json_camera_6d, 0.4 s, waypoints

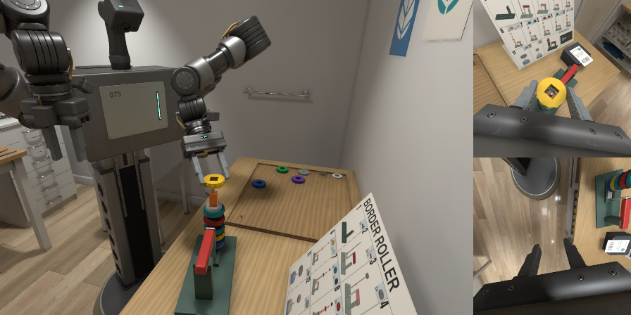R -365 -6 571, -1 92 40, 100 4 -6, 45. L -59 52 671, 32 89 -33, -90 17 -40, 56. Camera 1377, 1 -92 -40
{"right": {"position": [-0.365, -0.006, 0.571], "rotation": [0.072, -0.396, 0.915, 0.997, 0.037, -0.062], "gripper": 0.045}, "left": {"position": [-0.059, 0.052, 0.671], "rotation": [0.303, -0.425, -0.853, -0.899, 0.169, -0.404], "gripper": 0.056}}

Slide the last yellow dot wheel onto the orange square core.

{"right": {"position": [-0.365, -0.006, 0.571], "rotation": [0.072, -0.396, 0.916, 0.997, 0.037, -0.062], "gripper": 0.045}, "left": {"position": [-0.062, 0.059, 0.674], "rotation": [0.303, -0.426, -0.852, -0.900, 0.166, -0.403], "gripper": 0.047}}
